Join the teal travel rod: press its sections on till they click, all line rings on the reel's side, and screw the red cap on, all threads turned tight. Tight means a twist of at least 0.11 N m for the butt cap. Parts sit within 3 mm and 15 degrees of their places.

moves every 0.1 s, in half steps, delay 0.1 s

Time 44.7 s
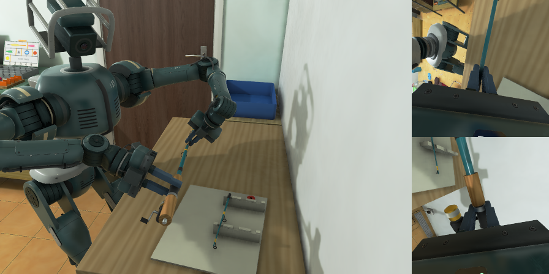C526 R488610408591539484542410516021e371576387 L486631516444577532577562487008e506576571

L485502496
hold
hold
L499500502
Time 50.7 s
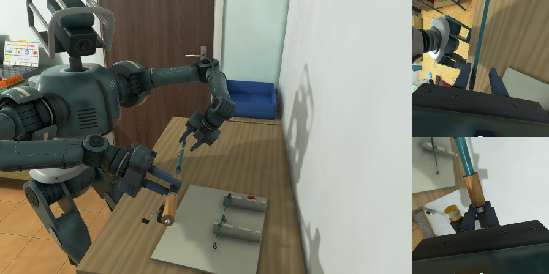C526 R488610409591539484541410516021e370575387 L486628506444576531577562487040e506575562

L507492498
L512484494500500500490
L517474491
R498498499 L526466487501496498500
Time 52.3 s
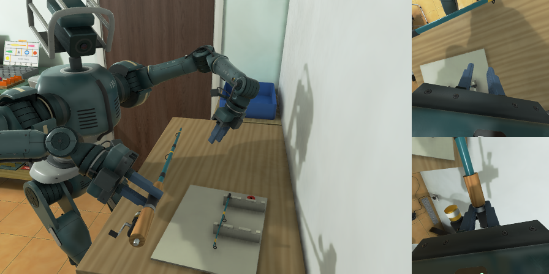C526 R478597379584551479554417514021e357571389 L512619495457590509554517583030e502563557

R485478455499502504500 L521524483522436495500
R489484466499502504500 L519528482520434498500
R493488479498502503500 L517530478513432500500
R496492489 L517534475507432501500
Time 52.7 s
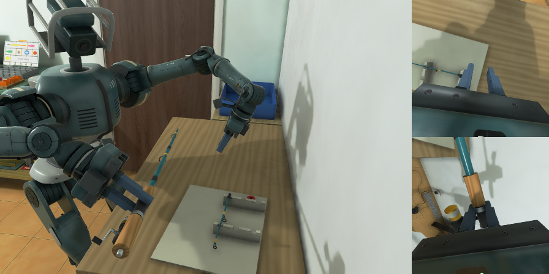C526 R476594371582553478557419514021e356571389 L516625491456590500506503600030e503565554

R498496496 L515534474503432500500
L514538473500430500500
L514538470500428500500
L515538468500430500500
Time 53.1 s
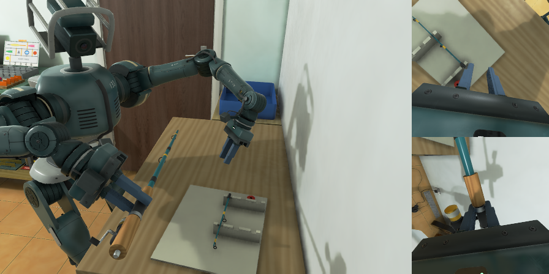C526 R475594371582553477557419514021e356571389 L520634483463590477449501586030e504567558

L513536467500430500500
L512536466499430502500e504512518
L512534466498432499500e504514514
L512532469498438499500e502508507
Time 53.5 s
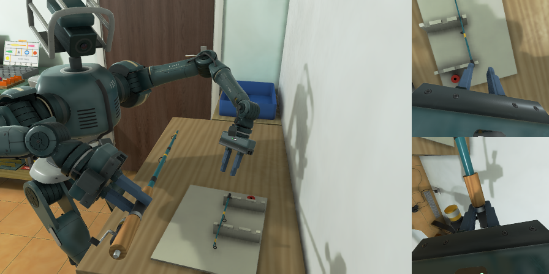C526 R475594371582553477557419514021e356571389 L523641477476590463416501555030e505569561

L508524473500450500500e501506498
L506518479499460502500
L504512485499472502500
L502506491500484500500
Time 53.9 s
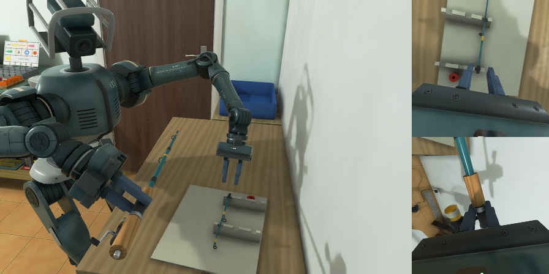C526 R475594371582553477557419514021e356571390 L524646472488590457404500526030e505569560

hold
hold
hold
L498508499500500500497
L497518495
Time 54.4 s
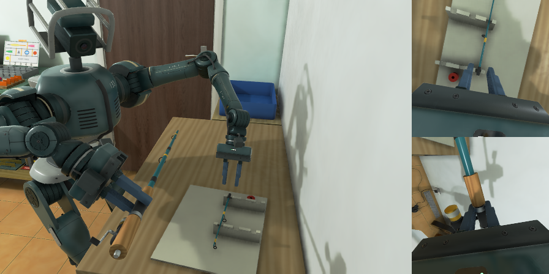C526 R475594371582553477557419514021e356571390 L524647471490590457403500524027e504569559

L495532491501500498500
L494540485501502498500
L494544482
L495544481
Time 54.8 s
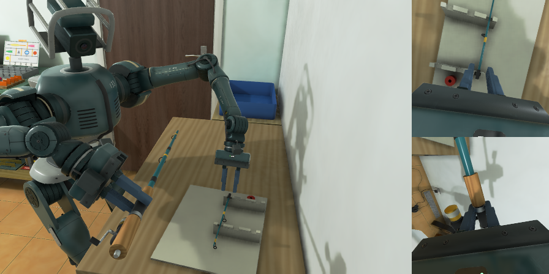C526 R475594371582553477557419514021e356571390 L523655468490590458403500525027e505573555

L495538483
L496530486
L497518490
L498510496
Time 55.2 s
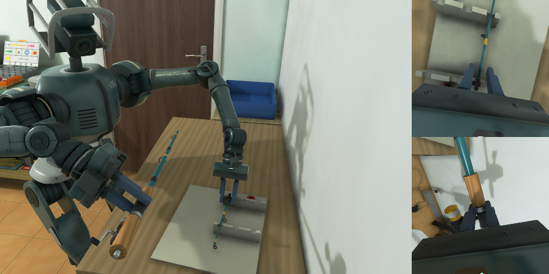C526 R475594371582553477557419514021e356571390 L522661465490590458403500524027e506577551

hold
hold
L500500500500500500473
hold
